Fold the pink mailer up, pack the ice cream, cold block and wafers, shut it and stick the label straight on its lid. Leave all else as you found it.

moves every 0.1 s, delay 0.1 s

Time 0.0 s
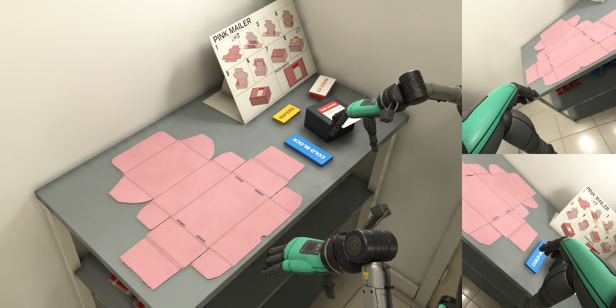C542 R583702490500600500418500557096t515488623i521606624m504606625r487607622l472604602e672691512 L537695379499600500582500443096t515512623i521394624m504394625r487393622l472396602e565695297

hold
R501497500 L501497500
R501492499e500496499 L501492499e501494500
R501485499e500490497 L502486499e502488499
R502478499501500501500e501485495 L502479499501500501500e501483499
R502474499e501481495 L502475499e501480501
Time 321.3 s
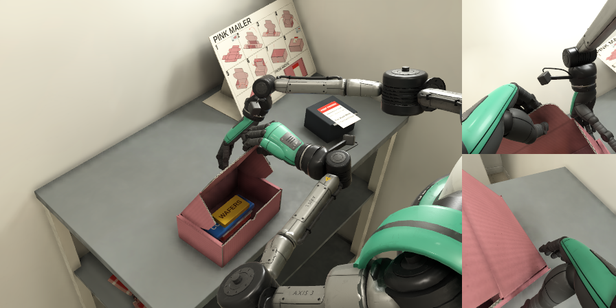C542 R512718479528588461406534508096t515488623i521604625m504607625r487607622l472603603e599651471 L517680459443568547553573457006t515465625i521444626m504443626r488442621l472440610e512672354

L501501499506500507500t500494500i500506500m500506500r500505500l500500499
L502503498508500509500t500494500m500505500r500505500l500498500
R501499500 L503504497510500512500t501483493i499510496m501504498r500508500l501502499
L504506497511500514500t504466482i498520490m501507495r500504498l500501500e502502500
L503506497512500514500t507454470i497526486m501510493r501507497l500503499
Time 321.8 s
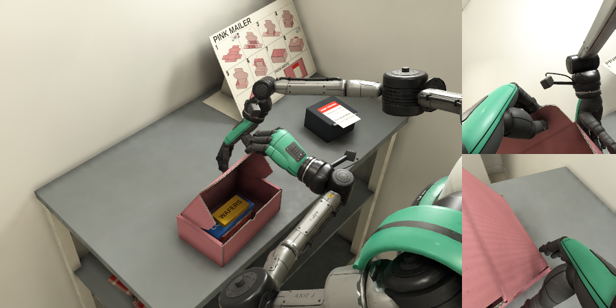C542 R512718479528588461406534508096t515488623i521604625m504607625r487607622l472603603e599651471 L518681458433550555538587468000t515462625i521449626m504448625r487447623l473442609e513673353

L505507496513500515500i498523487r502508496
L507509494514499516500i498525487m501511494r501507497
L508511493515499518500t507456472l501502500
L507512494516500518500r501508496
Ri501502499 L506513495515500517500
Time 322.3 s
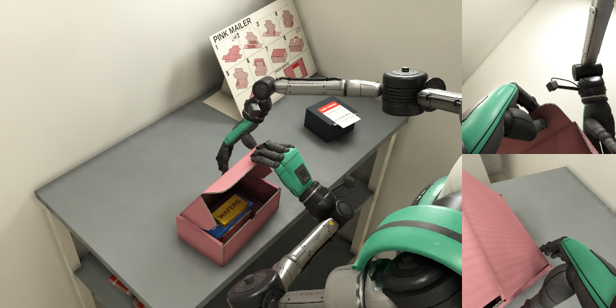C542 R512718479528588461406534508096t515488623i521604625m504607625r487607622l472603603e599651471 L521685456423516562512599489000t515460624i521448626m507448625r487447622l473442609e518676355

L504514497514500516500e520512508
R500500500i501503499 L502514498513500514500e524514507
L502515498511500512500e526514507
L501515499509500509500e524511508
Ri500501500 L500516500507500507500e522509509
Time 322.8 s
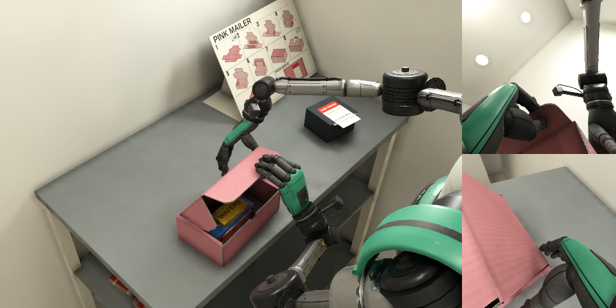C542 R512718479528588461406534508096t515488623i522607624m504607625r487607622l472603603e599651471 L523691455424486563488599509000t515460624i521448626m507448625r487447622l473442609e529682358

L497516501505500504500e520508508
Ri500498501 L495517503503500502500t507457473m498512494l500503499e519505509
Ri500497501 L493517504502500501500e519503510
Ri500496502 L493516505t505466482i498519491m498510495r501506497l500501500e519502511
Ri501494502 L494515504t501488496i499507498m499503499r500502499l500499500
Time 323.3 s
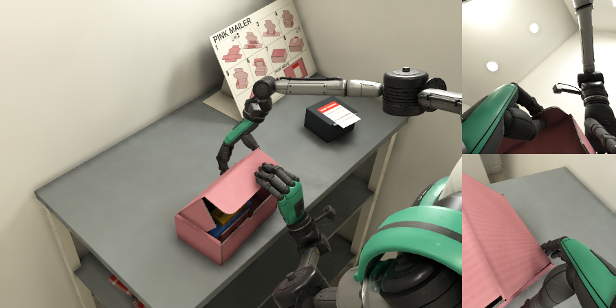C542 R512718479528588461406533508096t515488623i520609623m504607625r487607622l472603603e599651471 L522698455425477562482597515000t515460624i521448626m507448625r487448621l473445608e538685363

Ri501494502 L494513504498499498500t500500499i500499500m500499500r500499501l500498501
L494512504496499495500t500501500i500499500m501499500r500498501l500497500
Ri501493503 L493511505495500493500t500500499i500501499
Ri501492503 L494509504495500494500t500499499i500499499m501501499r500499499l500498500
Ri502491503 L496505502496500496500t500498499i500498499m501500499r500497499l500496500
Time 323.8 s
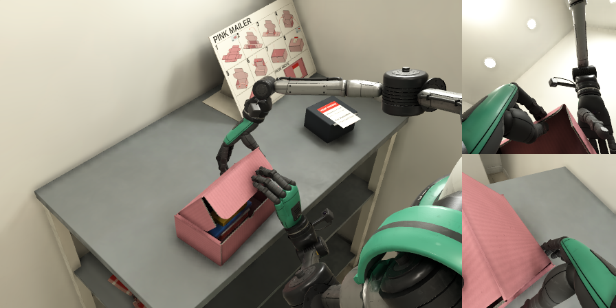C542 R512718479528588461406533508096t515488623i520609623m504607625r487607622l472603603e599651471 L520703456424483563487598511009t515467625i521444627m508442626r487444623l473442609e541685364

Ri502491503 L502493498496499496500t500503498i500491498m500493498r500491500l500491500
Ri502490503 L508481493495499495500t500499499i500495496m498498498r501495499l499496500
L512475489494500493500t500505500i500489496m497492499r501494500l499493500
Ri501494502 L513478487494500492500i500490498m497493500l499495500
Ri500498501 L516484485493500491500t500509500i500490500m497487499r500492500l500490500
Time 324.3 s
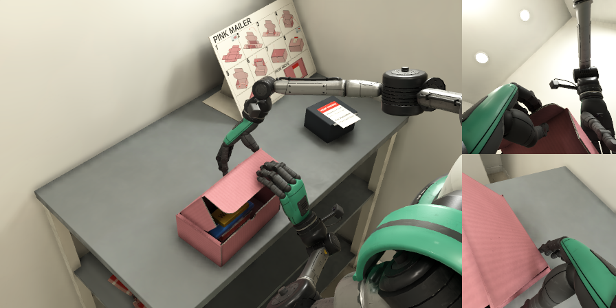C542 R512719479528588461406534508096t515488623i522600626m504607625r487607622l472603603e599651471 L524696453423495563496600503022t515469624i521432623m506434624r488436622l473433609e532686353

Ri501500500 L521490483492500490500t500507500i500497502m498494500r500493500l500494500
Ri500501499 L527492478488500487500i500501502m499499501r500495500l500497500
Ri500502499 L530493475486500484500m500503501
Ri500503499 L521494481490501488500l500501500
Ri499504499
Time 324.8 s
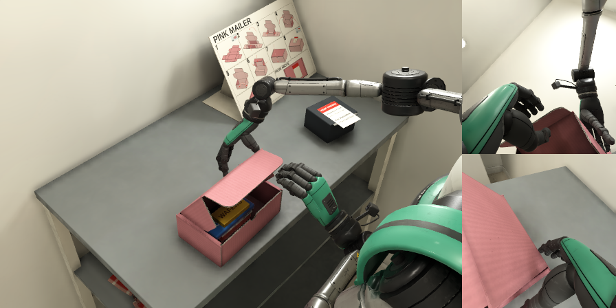C542 R512719479528588461406534508096t515488623i522602625m504607625r487607622l472603603e599651471 L537693443425524562518597485032t515476624i521430625m504429625r488429622l473427609e530690340

hold
hold
Ri500501500
hold
hold
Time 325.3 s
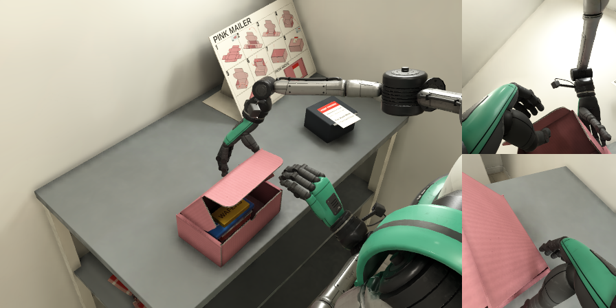C542 R512719479528588461406534508096t515488623i521606624m504607625r487607622l472603603e599651471 L537693443425524562518597484032t515476624i521430625m504430625r488429622l473427609e530690340

hold
R502500499500501500500 L493490504492499490500t500505500i500495500m500495500r500495500l500495500e494498498
R503500498500502500500 L485480509483500481500t500511500i500490500m500490500r500490500l500490500e491496497
R503500499500502500500 L482474512479501476500i500490500m500490500r500490500l500492500e491495499
L481475512479501475500i500493500l500494500e495495506
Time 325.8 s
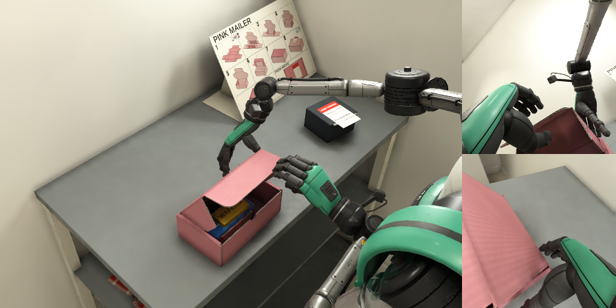C542 R513719479527588460406534510096t515488623i521606624m504607625r487607622l472603603e601651472 L532688445433550555538587468048t515485624i521422625m504421625r488421622l473419609e528688340

L480480515479501475500l500497500e497495515
L478485518479501476500e498493523
L477489520480501476500e499491530
R500500500 L476491521480501475500e500488535
L476493521479501475500e500484539
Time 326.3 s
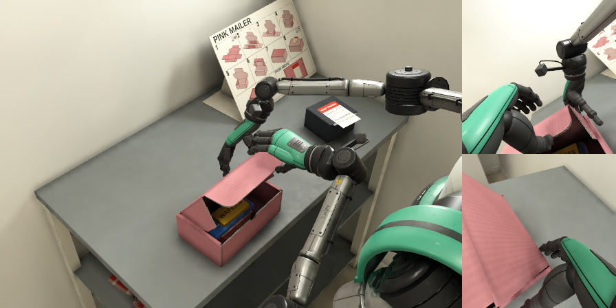C542 R513719479527588460406534510096t515488623i521606624m504607625r487607622l472603603e601651472 L522682453464588530567547443054t515487624i521419625m504419625r488419622l473416609e527684352

L477495519480501477500
L483505515485501482500
L491516509491501489500
L499523501
L504524495499500499500
